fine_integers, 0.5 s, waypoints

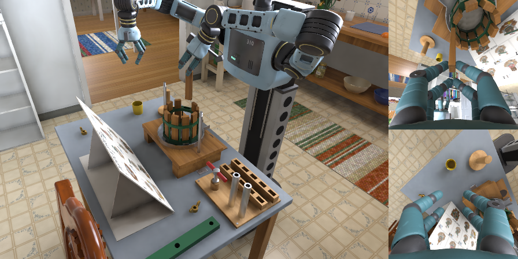R 503 -249 291, 0 0 -100, -81 59 0, 36, tips 19 -26 131, 19 26 131, -19 26 131, -19 -26 131. L 399 -3 322, 28 -40 -87, 81 58 -1, 7, tips 19 10 131, 19 -13 131, -19 -7 129, -19 5 129. Base. Camera 908 786 734, -47 -66 -59, -83 56 4
50348,-24929,29089,-14177,27978,-1,3568,1876,-2614,13139,1857,2574,13108,-1857,2589,13095,-1857,-2640,13108,39888,-339,32206,12183,23797,-3323,697,1881,975,13100,1857,-1343,13080,-1857,-664,12871,-1857,548,12881,0,0,0

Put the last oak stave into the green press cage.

50237,-24905,29130,-14116,27927,-101,3653,1881,-2609,13142,1857,2639,13115,-1857,2624,13127,-1857,-2630,13103,39997,-894,30006,12020,23765,-3395,0,1881,244,12793,1857,-46,12580,-1857,-52,12573,-1857,-83,12558,1,-41,-4
